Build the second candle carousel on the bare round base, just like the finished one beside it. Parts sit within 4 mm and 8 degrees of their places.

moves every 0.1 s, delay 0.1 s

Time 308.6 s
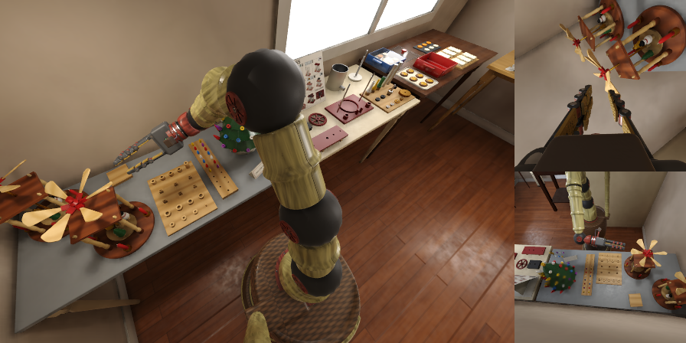C557 R395624335417524449544584468034e503540306

hold
hold
hold
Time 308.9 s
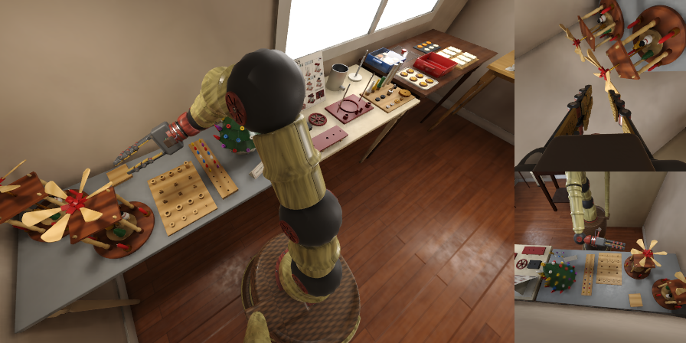C557 R395624335417524449544584468034e503540306

done
